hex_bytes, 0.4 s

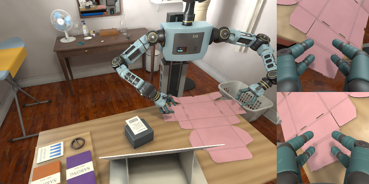R 185 667 731, 68 73 9, -29 38 -88, 34, tips 19 -25 132, 19 25 131, -19 25 131, -19 -25 131. L 634 666 789, -68 73 -9, -51 -38 77, 34, tips 18 26 131, 19 -25 131, -19 -25 131, -19 25 131. Base. Camera 1520, -1 60 80, 100 2 0

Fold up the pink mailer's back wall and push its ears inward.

8CE8D58107E17CDB9FB278008008008008008008008008008008008008CF72980A81F7DF45AB18800800800800800800800800800800800800800800800
